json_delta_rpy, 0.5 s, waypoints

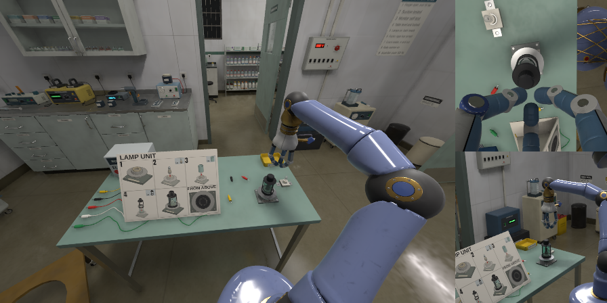R 506 -82 1054, 0 1 -100, -82 58 1, 9, tips 0 -14 146, 12 6 145, -10 6 145. Camera 27 148 1467, 81 -2 -59, -3 -100 0

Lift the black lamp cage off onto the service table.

{"arm": {"position": {"x": 0.3, "y": 0.2, "z": -1.0}, "rotation": {"roll": 0.0, "pitch": 0.1, "yaw": -0.6}, "grip": 0.05, "thumb": {"thumb_x": 0.0, "thumb_y": 0.5, "thumb_z": 0.8}, "index": {"index_x": 0.9, "index_y": 1.4, "index_z": 1.4}, "middle": {"middle_x": -2.2, "middle_y": 1.3, "middle_z": 1.4}}}
